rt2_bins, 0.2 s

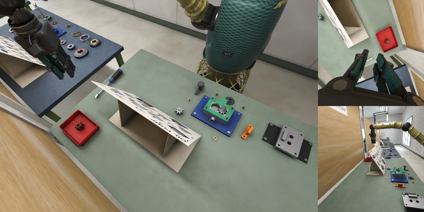R 885 -450 321, -1 1 -100, 63 -78 -2, 25. Base. Camera 1043 44 674, -42 -31 -85, -49 87 -8

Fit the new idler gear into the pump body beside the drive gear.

0 128 129 128 128 128 128 198 93 128 135
